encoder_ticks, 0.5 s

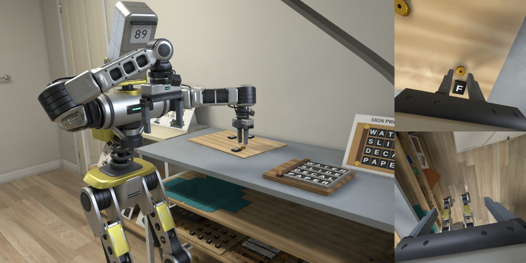R joints 109 33 -74 100 -68 112 -106, 386 -120 307, 0 0 -100, 0 -100 0, 110. L joints 93 32 101 101 -90 -78 -54, 115 614 46, 0 0 -100, 98 -18 1, 32. Torso joints 398. Base. Camera 1120 -726 519, -68 69 -24, 72 70 -4
3286,2424,1206,3190,1271,3322,841,110,3103,2413,3199,3201,1027,1166,1439,32,398,0,0,2048

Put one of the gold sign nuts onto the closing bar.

3286,2424,1206,3190,1271,3322,841,110,3090,2414,3222,3195,1040,1182,1442,32,398,0,0,2048
